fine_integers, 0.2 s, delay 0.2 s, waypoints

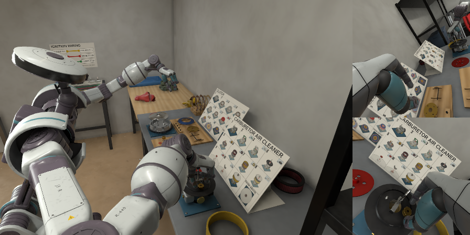R 610 -302 140, 3 0 -100, 100 9 3, 20, tips 21 30 153, 23 85 155, 8 54 93. L 748 446 309, 18 -34 -92, -44 81 -39, 12, tips 22 -35 153, 23 -81 155, 9 -54 92. Base. Camera 276 -925 774, 31 85 -43, 94 -35 -1
61006,-30207,13981,21061,22989,285,1966,2092,2963,15345,2250,8496,15481,845,5442,9288,74799,44649,30898,-7383,28954,-5884,1216,2163,-3477,15279,2343,-8058,15454,887,-5408,9244,0,0,0

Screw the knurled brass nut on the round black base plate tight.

61002,-30205,13125,21062,22990,287,1671,2141,3159,15301,2303,8424,15438,841,5452,9291,74783,44594,30859,-7430,28979,-5823,1179,2177,-3502,15279,2315,-8085,15454,885,-5436,9235,-12,-30,1
